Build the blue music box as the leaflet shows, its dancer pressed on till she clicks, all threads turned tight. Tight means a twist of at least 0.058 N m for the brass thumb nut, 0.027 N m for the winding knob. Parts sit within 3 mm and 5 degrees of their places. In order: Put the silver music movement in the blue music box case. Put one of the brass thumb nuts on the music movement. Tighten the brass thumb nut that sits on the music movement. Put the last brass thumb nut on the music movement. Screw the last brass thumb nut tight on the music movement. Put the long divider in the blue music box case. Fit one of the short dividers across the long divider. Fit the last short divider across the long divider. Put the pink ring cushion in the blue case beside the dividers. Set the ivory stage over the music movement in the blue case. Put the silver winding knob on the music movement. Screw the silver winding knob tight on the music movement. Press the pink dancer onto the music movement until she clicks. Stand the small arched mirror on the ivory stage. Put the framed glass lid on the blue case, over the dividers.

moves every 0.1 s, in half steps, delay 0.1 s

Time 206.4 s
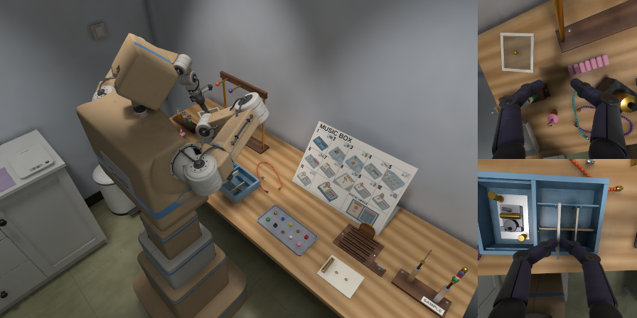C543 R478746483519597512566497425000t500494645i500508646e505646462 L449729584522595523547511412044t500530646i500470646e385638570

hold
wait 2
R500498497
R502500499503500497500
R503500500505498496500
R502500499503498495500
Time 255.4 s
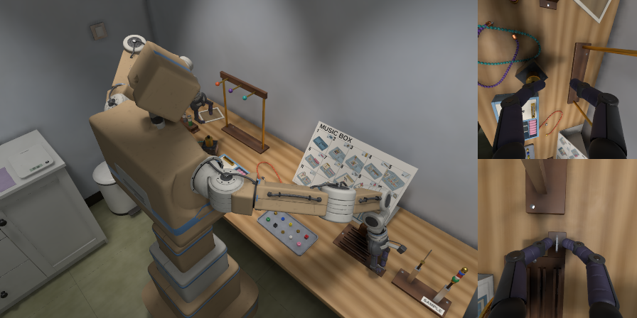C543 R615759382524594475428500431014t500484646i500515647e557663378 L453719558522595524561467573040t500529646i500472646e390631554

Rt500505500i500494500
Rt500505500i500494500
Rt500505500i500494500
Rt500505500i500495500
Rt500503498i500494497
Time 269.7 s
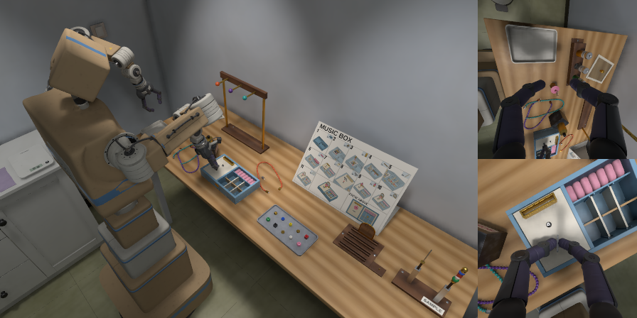C543 R465749505534594507520501402001t500491645i500509647e466648468 L385719587522595524561467573040t500529646i500472646e323631583

Rt500488500i500515499
Rt500491501i500512500
Ri500505501
hold
hold
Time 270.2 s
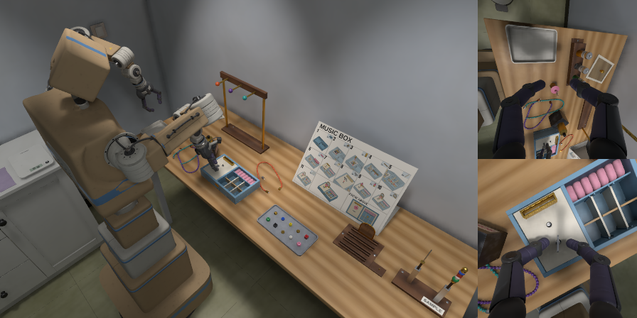C543 R465749505534594507520501402028t500478646i500522647e466648468 L386719587522595524561467573040t500529646i500472646e323631583

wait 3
R499498493
R501498489
R501498489
R506498492
R515498493500498500500
R521496490
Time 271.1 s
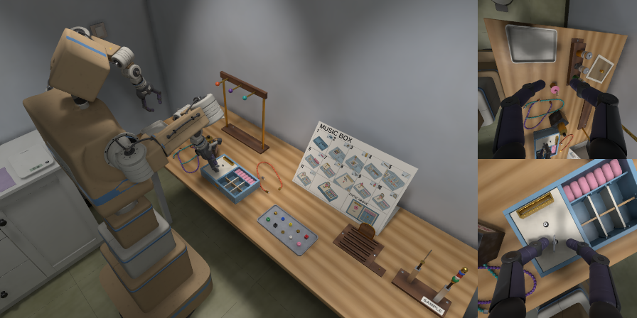C543 R465749503534594507520501402028t500478646i500522647e467648467 L386719587522595524561467573040t500529646i500472646e323631583

R521496485500496500500
R514498480498494501500
R506498476496494501500
R500496476496494501500
R495496475497492503500
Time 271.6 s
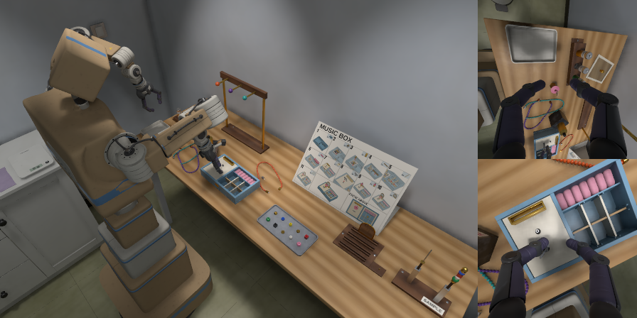C543 R469749500533594507524499403028t500477646i500522647e471647463 L386719587522595524561467573040t500529646i500472646e323631583

R487498479497490503500
R483498486496488501500
R479498494496486501500
R479496503496486501500e488496513
R482496510494486502500t500499500e485496516
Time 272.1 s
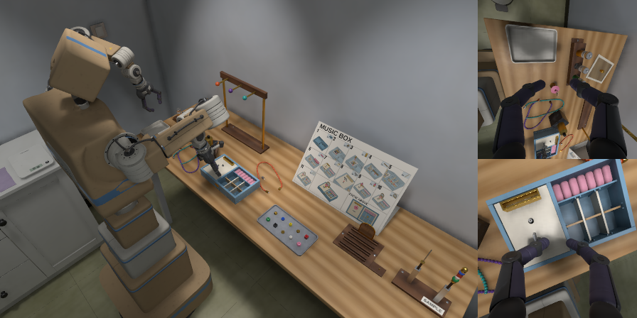C543 R466749496531595507533496406027t500478646i500522647e472646462 L386719587522595524561467573040t500529646i500472646e323631583

R487496516494484502500e489498512
R493498519495484504500e492498507
R500496521495482504500t500498500
R510496521494482502500
R517496520494482502500
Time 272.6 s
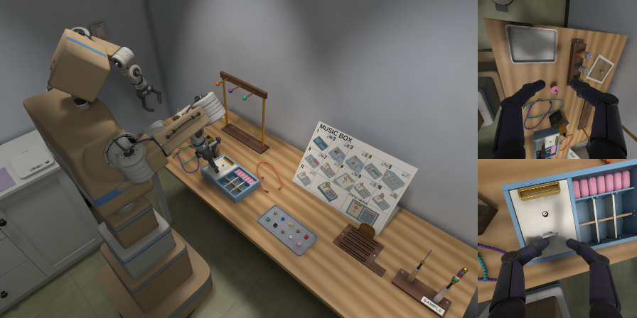C543 R463748501528596506547492412028t500478646i500522647e469645465 L385719587522595524561468573040t500529646i500472646e323631583

R522498513494480505500
R526496506494480505500e517512486
R526496499495480504500e520516483
R523498490494480502500t500501500
R521498485494478502500
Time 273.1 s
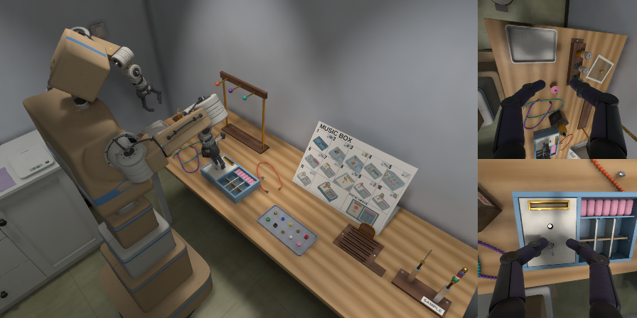C543 R469748504523597505562489423029t500476646i500522647e471646463 L386719587522595524561467573040t500529646i500472646e323631583

R516496481495478504500
R509496479495478504500e519510479
R502498477495478504500t500501500e519512479
R493498480495478504500
R486498483495478504500t500501500
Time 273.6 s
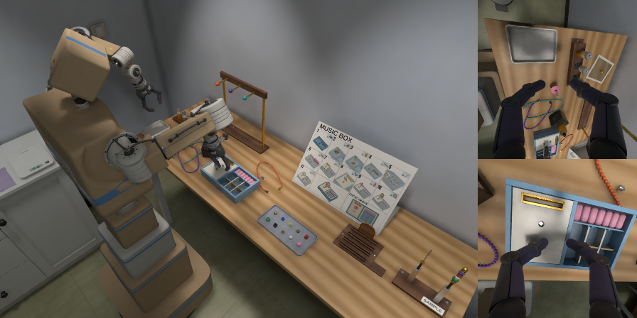C543 R473748500519598505577488438029t500477646i500522647e476647457 L386719587522595524561467573040t500529646i500472646e323631583

R479498491494476505500
R479498500494476505500
R481498508495478504500
R483498514495478504500t500499500
R489498520495478504500
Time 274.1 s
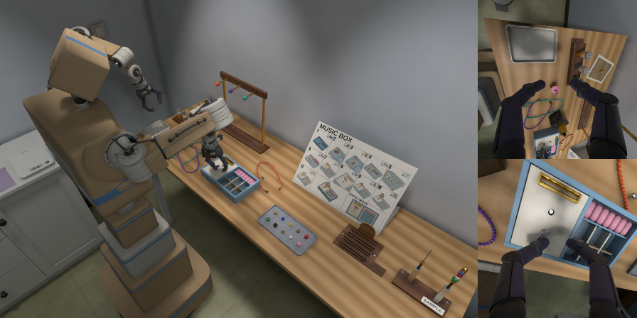C543 R468748499514599503589489456027t500479646i500522647e475646458 L386719587522595524561467573040t500529646i500472646e323631583

R494498524497478505500t500499500
R501498526498478504500t500499500
R510498523498478504500t500499500
R516498518498480504500
R520498511498480504500
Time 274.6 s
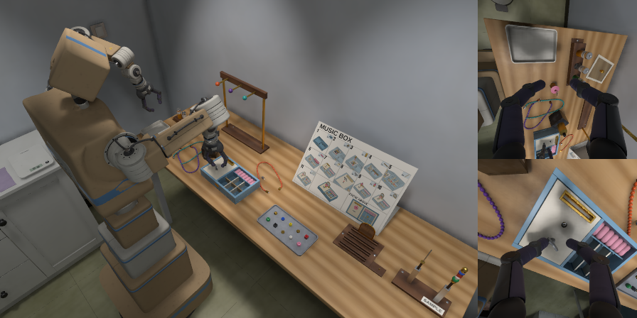C543 R467748506509600502597491476028t500477646i500522647e472646462 L386719587522595524561467573040t500529646i500472646e323631583

R522498505498480504500
R524498498498482504500
R521498490498482504500t500501500
R517498483500482503500
R510498481500484503500
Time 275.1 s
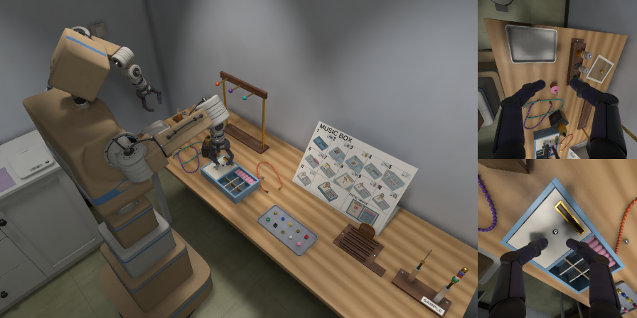C543 R473749508505600501600495494029t500476646i500522647e472646462 L386719587522595524561467573040t500529646i500472646e323631583

R502498477498484504500t500501500
R493498477498486504500t500501500
R487498479500488503500
R483498486498488501500
R478498493498488501500
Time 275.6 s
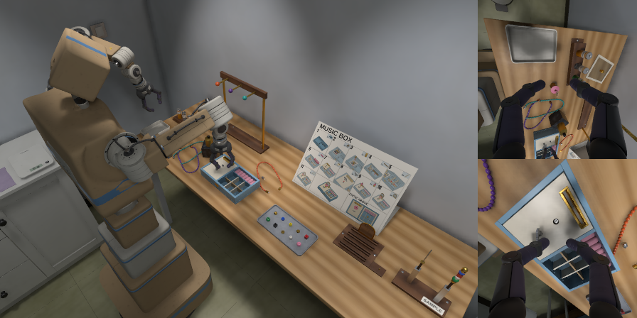C543 R473749503502600501600498508027t500479646i500522647e475645458 L386719587522595524561467573040t500529646i500472646e323631583

R476498500500490503500t500499500
R477498507500492503500
R480498514500492503500t500498501
R487498519500494500500
R494498521500496500500t500499500
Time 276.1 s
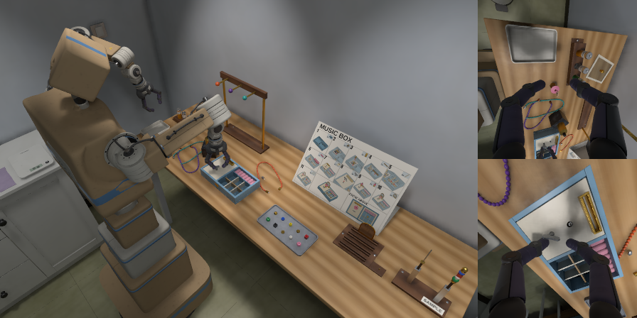C543 R467749504500600500599500517027t500478646i500522647e473644460 L386719587522595524561467573040t500529646i500472646e323631583

R503498521
R503498513501498502500
R498498494
R491498484
R489498481
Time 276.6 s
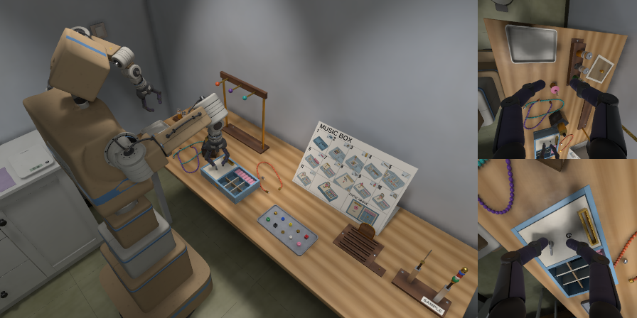C543 R467749508499600500598501520029t500477646i500522647e471645463 L386719587522595524561467573040t500529646i500472646e323631583

R491498484
R495498491
R498498494
hold
hold
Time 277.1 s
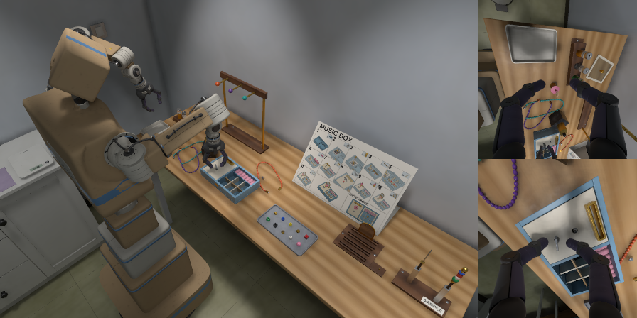C543 R465749505499600500598501520028t500477646i500522647e472645461 L386719587522595524561467573040t500529646i500472646e323631583

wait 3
Rt500505500i500494500
R497498497500500497500
Rt500505500i500494500
Rt500505500i500494500
Rt500505500i500494500
Rt500505500i500494499
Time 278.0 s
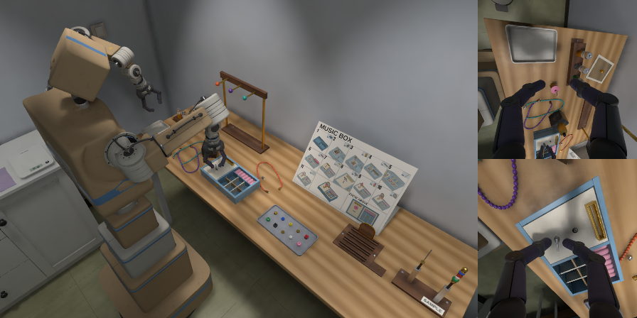C543 R465749505500600500598499520015t500483646i500515647e472645462 L385719587522595524561467573040t500529646i500472646e323631583

Rt500505500i500494499
Rt500505500i500494500
Rt500505500i500495500
Rt500505500i500496500
Rt500503498i500494497
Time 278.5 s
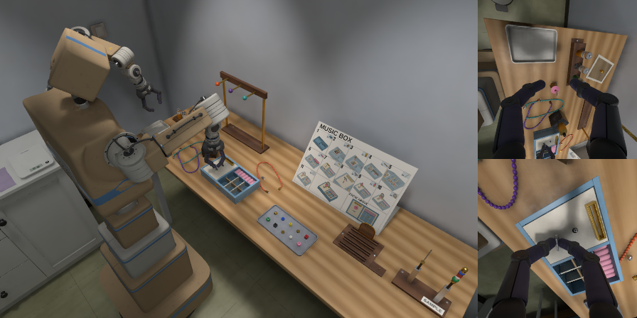C543 R465749505500600500598499520000t500491647i500508647e472645462 L386719587522595524561467573040t500529646i500472646e323631583

R500498497500502500500t500507496i500488494
R500498497500514500500t500510494i500483491
R499498496500526500500i500485492
R499496496500538500500t500511495i500484492
R499496496500550500500
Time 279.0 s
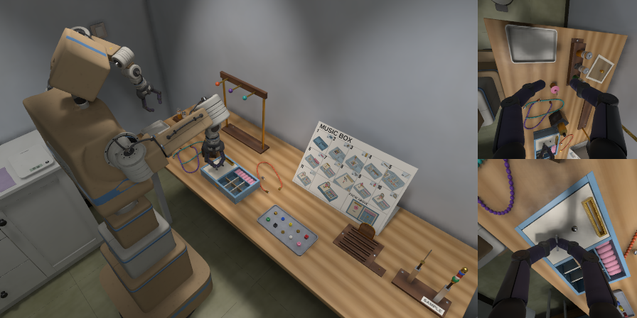C543 R465749505501600500600499507000t500492645i500506646e472645462 L386719587522595524561467573040t500529646i500472646e323631583

R499496496500564500500
R499496496500576500500
R499496496500582500500
R499496496500584500500
R497496497500582500500
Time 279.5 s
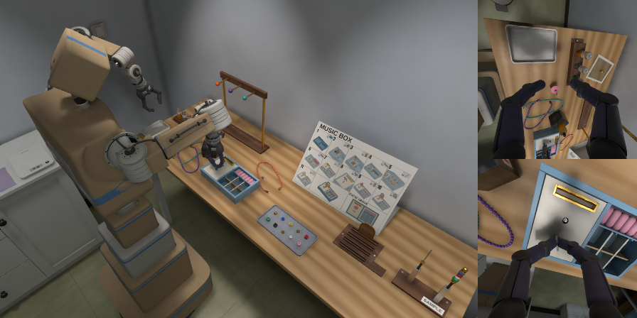C543 R465749505500600499583499445000t500492646i500506646e474649460 L386719587522595524561467573040t500529646i500472646e323631583

R497496497500582500500
R497496497500582500500
R499496498502580499500
R499496498502580499500
R499496498500572500500
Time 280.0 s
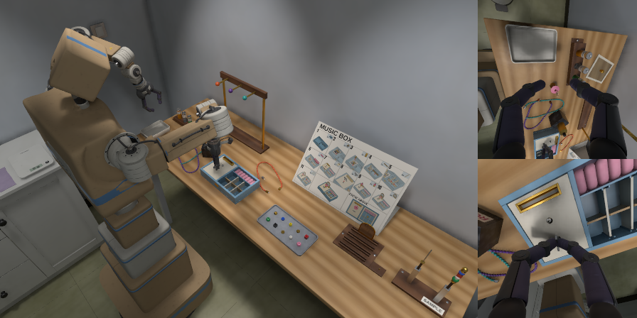C543 R465749505500600499522499402000t500492646i500507646e475654459 L386719587522595524561467573040t500529646i500472646e323631583

R497496500500560500500
R497496500500544500500
R499496498501532502500
R499496498500526500500e495492504
R497496497500516500500
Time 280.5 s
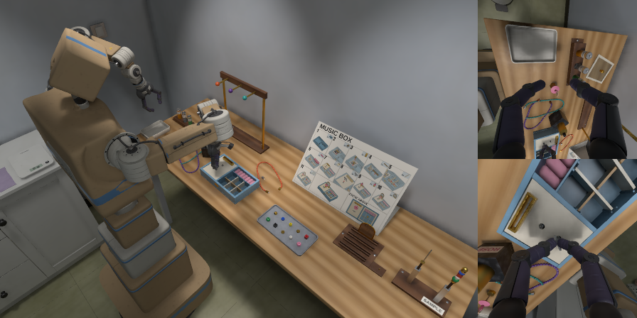C543 R465749505499600499477499403000t500492646i500507647e476657458 L386719587522595524561467573040t500529646i500472646e323631583

R497496497502506499500e497490503
Re498492504
R499496498500502500500
hold
hold
